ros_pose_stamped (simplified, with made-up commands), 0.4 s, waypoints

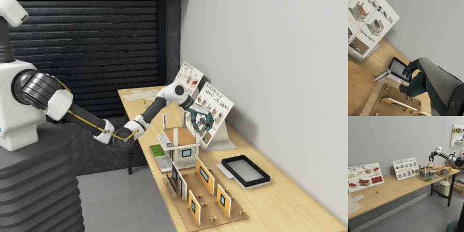R 583 -461 218, 1 -17 -99, 78 -62 11, 27, tips 15 26 124, 23 67 125, 6 68 125, -10 40 66, -21 39 60. Base. Camera -473 -1098 788, 74 56 -38, 60 -80 0
pose: {position: {x: 0.5833, y: -0.4607, z: 0.2181}, orientation: {x: 0.899, y: 0.431, z: -0.033, w: 0.078}}
gripper: {position: 0.0269}
thumb: {thumb_x: 0.0150, thumb_y: 0.0256, thumb_z: 0.1244}
index: {index_x: 0.0233, index_y: 0.0671, index_z: 0.1253}
middle: {middle_x: 0.0062, middle_y: 0.0679, middle_z: 0.1252}
ring: {ring_x: -0.0101, ring_y: 0.0399, ring_z: 0.0665}
little: {little_x: -0.0212, little_y: 0.0388, little_z: 0.0597}
base: {forward: 0.0000, left: 0.0000, turn_left: 0.000}

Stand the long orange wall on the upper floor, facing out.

pose: {position: {x: 0.4875, y: -0.5426, z: 0.1326}, orientation: {x: 0.875, y: 0.457, z: -0.132, w: 0.085}}
gripper: {position: 0.0251}
thumb: {thumb_x: 0.0150, thumb_y: 0.0261, thumb_z: 0.1246}
index: {index_x: 0.0234, index_y: 0.0667, index_z: 0.1256}
middle: {middle_x: 0.0062, middle_y: 0.0676, middle_z: 0.1255}
ring: {ring_x: -0.0104, ring_y: 0.0400, ring_z: 0.0659}
little: {little_x: -0.0213, little_y: 0.0388, little_z: 0.0601}
base: {forward: -0.0001, left: -0.0001, turn_left: 0.000}
